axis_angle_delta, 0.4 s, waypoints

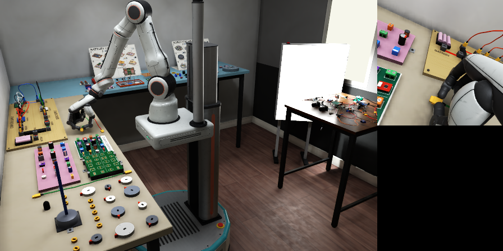R 449 -212 871, 8 12 -99, 97 -24 5, 1, tips 24 50 154, 26 81 157, 9 63 90, -14 60 80, -31 59 73. Base. Camera 604 1379 1516, -41 -82 -39, -89 45 -2

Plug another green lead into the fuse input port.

position: 1.0 -0.9 2.5; rotation: -0.26 -0.19 0.95 13.6; gripper: 0.1; thumb: 0.1 0.7 -0.3; index: 0.1 -0.6 -0.3; middle: 0.0 0.1 -0.1; ring: 0.0 0.1 -0.1; little: 0.0 0.1 -0.1
base: 0.0 0.0 0.0
